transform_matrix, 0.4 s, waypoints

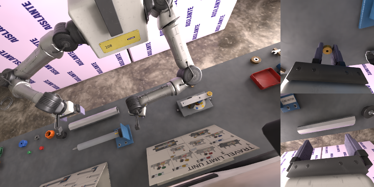R 316 -372 223, 0 0 -100, 0 -100 0, 94. L 375 -45 42, 0 0 -100, -42 -91 0, 25. Base. Camera 659 24 851, -46 -3 -89, 28 94 -18
right matrix: 1.000 0.000 0.000 0.316 0.000 -1.000 0.000 -0.372 0.000 0.000 -1.000 0.223; gripper: 0.094
left matrix: 0.907 -0.420 0.003 0.375 -0.420 -0.907 -0.002 -0.045 0.003 0.001 -1.000 0.042; gripper: 0.025
base: 0.000 0.000 0.000

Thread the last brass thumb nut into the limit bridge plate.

right matrix: 1.000 0.000 0.000 0.315 0.000 -1.000 0.000 -0.371 0.000 0.000 -1.000 0.223
left matrix: 0.967 0.254 0.001 0.390 0.254 -0.967 0.005 0.046 0.002 -0.004 -1.000 0.078; gripper: 0.000
